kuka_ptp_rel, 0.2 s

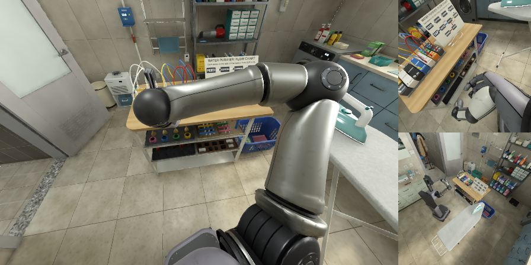R joints 142 41 64 123 88 84 19, 480 -86 1088, 78 32 -54, -5 -82 -56, 14, tips 14 21 91, 14 58 92, 5 37 62, -8 34 55. Torso joints 713. Base. Head -28 48. Camera 120 -38 1384, 59 -31 -74, -47 -88 0

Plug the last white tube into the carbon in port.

PTP_REL {A1 0.96, A2 3.00, A3 -7.41, A4 -3.54, A5 4.78, A6 1.54, A7 -2.23}
GRIP(13.6)
